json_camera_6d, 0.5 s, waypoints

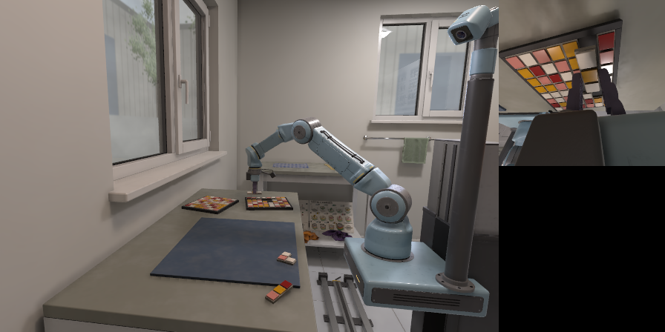R 26 126 1382, 0 99 14, -4 -14 99, 23. Base. Camera 386, 1 -99 -15
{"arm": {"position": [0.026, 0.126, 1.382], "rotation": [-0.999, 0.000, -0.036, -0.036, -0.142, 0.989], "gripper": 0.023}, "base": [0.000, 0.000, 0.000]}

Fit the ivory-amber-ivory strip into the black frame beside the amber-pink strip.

{"arm": {"position": [0.027, 0.143, 1.390], "rotation": [-0.999, -0.001, -0.035, -0.034, -0.144, 0.989], "gripper": 0.017}, "base": [0.000, 0.000, 0.000]}
